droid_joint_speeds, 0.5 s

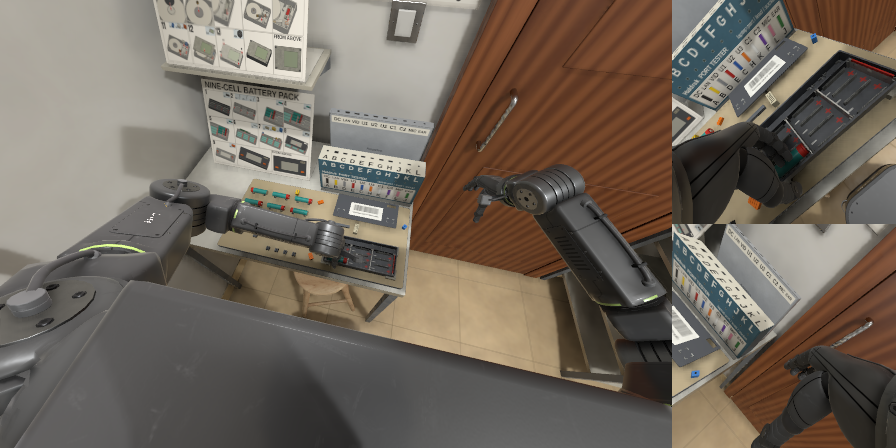R joints 28 52 -32 112 41 -71 30, 527 -264 214, 0 0 -100, 99 14 0, 81, tips 13 -10 103, 18 89 104, 3 89 105, -11 90 102, -24 88 86. L joints 55 33 -101 112 32 -75 90, 358 64 50, -33 1 -94, -94 3 33, 26, tips 13 -20 105, 20 -57 105, 5 -59 105, -8 -34 55, -18 -33 50. Torso joints 842. Base. Head 12 60. Camera 119 13 695, 49 11 -87, 21 -98 0

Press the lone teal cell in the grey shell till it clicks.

[0.00, 0.00, 0.00, 0.00, 0.00, 0.00, 0.00, 0.00, 0.000, 0.000, 0.000, 0.000, 0.000, 0.000, 0.000, 0.000, 0.000, 0.000, 0.000, 0.000, 0.000, 0.000, 0.000, 0.24, 0.27, -0.10, 0.03, -0.04, 0.24, -0.07, 0.58, 0.000, 0.006, 0.000, 0.000, -0.008, 0.001, 0.000, -0.006, 0.002, 0.000, 0.000, 0.000, 0.000, 0.000, 0.000, -0.001, 0.000, 0.000, 0.000, 0.00, 0.00]
